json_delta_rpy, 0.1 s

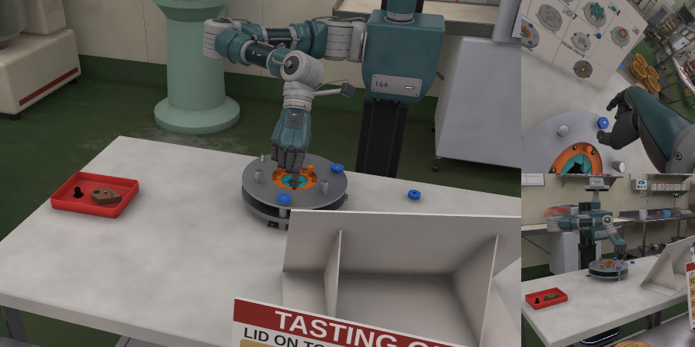R 579 -159 138, 0 0 -100, 100 7 0, 28, tips 14 17 124, 15 77 125, 7 43 73, -10 40 64, -22 40 57. Base. Camera 1509 13 718, -82 -22 -52, -27 96 2

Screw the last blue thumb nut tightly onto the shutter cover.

{"arm": {"position": {"x": -12.1, "y": 17.2, "z": 0.0}, "rotation": {"roll": 0.0, "pitch": 0.0, "yaw": 0.9}, "little": {"little_x": -0.3, "little_y": 0.1, "little_z": 1.7}}}
